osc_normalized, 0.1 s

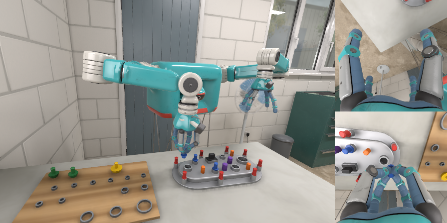R 437 -299 992, 1 -1 -100, -85 -53 0, 5, tips 0 -8 122, 8 0 122, 0 11 122, -11 0 122. L 413 122 1093, 0 0 -100, 0 -100 0, 126, tips 0 73 123, 73 0 123, 0 -73 123, -73 0 123. Base. Camera 812 -593 1253, -83 49 -27, 50 86 4

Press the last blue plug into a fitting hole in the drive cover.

[0.004, 0.149, -0.004, 0.000, 0.000, 0.000, 1.00, 0.000, 0.000, 0.000, 0.000, 0.000, 0.000, 0.000, 0.000, -0.006, 0.003, 0.006, -0.006, 0.000, 0.000, 0.000, 0.000, 0.000, 0.000, -1.00, 0.000, 0.000, 0.000, 0.000, 0.000, 0.000, 0.000, 0.000, 0.000, 0.000, 0.000, 0.000, 0.000, 0.000, 0.000]
